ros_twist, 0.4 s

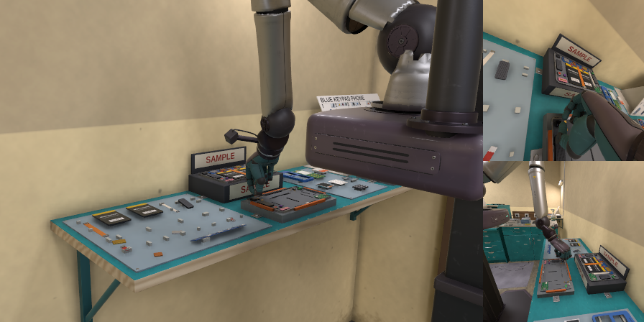R 496 -99 32, 0 0 -100, 87 -49 -1, 0, tips 18 36 106, 19 57 107, 6 43 74, -10 40 66, -22 39 59. Base. Camera -255 677 355, 70 -68 -21, -69 -72 3

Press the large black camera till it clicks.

twist: {linear: {x: -0.005, y: 0.003, z: -0.015}, angular: {x: 0.01, y: 0.00, z: -0.74}}
gripper: {position: 0.001}
thumb: {thumb_x: -0.001, thumb_y: -0.005, thumb_z: 0.006}
index: {index_x: -0.004, index_y: 0.014, index_z: 0.006}
middle: {middle_x: 0.000, middle_y: 0.000, middle_z: 0.004}
ring: {ring_x: 0.000, ring_y: 0.000, ring_z: 0.004}
little: {little_x: -0.001, little_y: 0.000, little_z: 0.004}
cmd_vel: {linear: {x: 0.000, y: 0.000}, angular: {z: 0.000}}
